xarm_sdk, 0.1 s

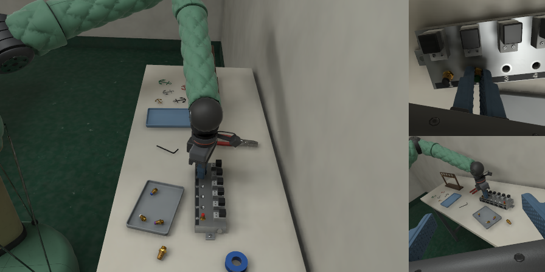R 648 -92 1227, -5 98 -19, 100 3 -9, 110. L 600 511 847, 0 0 -100, 42 -91 0, 9. Camera 1085 -32 1563, -52 58 -62, 72 69 5
right.set_servo_cartesian([648.4, -92.2, 1226.6, -154.8, -77.9, 67.2])
right.set_gripper_position(850)
left.set_servo_cartesian([600.1, 511.5, 846.7, 180.0, 0.0, 24.9])
left.set_gripper_position(69)

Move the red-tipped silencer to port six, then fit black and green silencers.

right.set_servo_cartesian([648.2, -91.9, 1227.0, -154.8, -77.9, 67.2])
left.set_servo_cartesian([600.1, 512.3, 846.8, 179.9, -0.1, -1.6])
left.set_gripper_position(0)
